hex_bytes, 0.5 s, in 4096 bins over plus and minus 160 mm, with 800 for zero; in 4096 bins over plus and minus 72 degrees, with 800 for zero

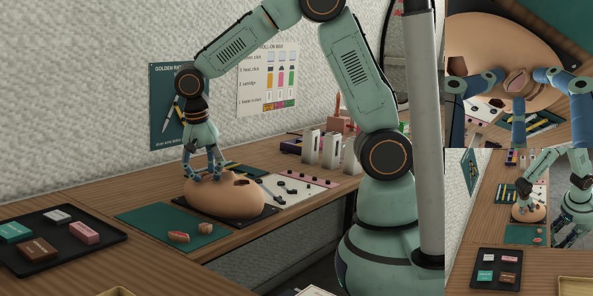R -27 372 1143, 18 97 16, -74 3 68, 41, tips 0 -29 146, 25 14 146, -25 14 147. Camera 466, 1 26 97, 100 -3 0

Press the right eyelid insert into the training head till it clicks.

7BF7EB76A7E7893802D3B8008518007B67D98018527CF801
